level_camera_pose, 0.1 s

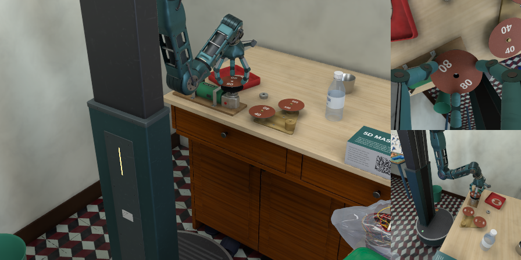R 108 880 1839, 1 100 0, -8 0 -100, 75, tips 0 -43 153, 41 23 153, -41 24 153. Base. Camera 1014, -2 51 86, 100 3 0
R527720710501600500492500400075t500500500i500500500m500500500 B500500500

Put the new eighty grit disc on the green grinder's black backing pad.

R527721710500600500493500400060t500503500i494496499m507496499
